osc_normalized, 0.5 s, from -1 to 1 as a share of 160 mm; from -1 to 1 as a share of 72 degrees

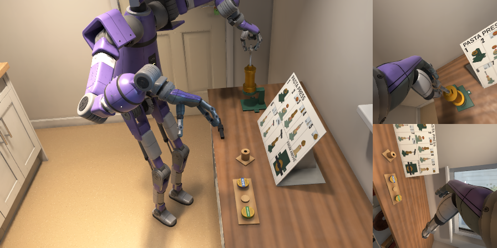R 537 -369 371, 57 -40 -72, 57 82 0, 96, tips 15 -12 123, 21 106 124, 4 106 125, -13 107 122. L 400 298 331, 0 0 -100, -77 -63 0, 30, tips 15 -24 124, 24 -69 125, 6 -70 125, -10 -40 66. Base. Camera 1013 -1019 1014, -49 62 -61, 82 56 -9

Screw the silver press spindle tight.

[0.000, 0.000, 0.000, 0.000, 0.000, 0.000, -1.00, 0.000, 0.000, 0.000, 0.000, 0.000, 0.000, 0.000, 0.000, 0.000, 0.000, 0.000, 0.000, 0.004, -0.003, 0.002, -0.004, 0.004, -0.045, 0.61, 0.000, -0.018, 0.001, -0.004, 0.040, 0.003, -0.002, 0.032, 0.000, 0.000, 0.000, 0.000, 0.000, 0.000, 0.000]
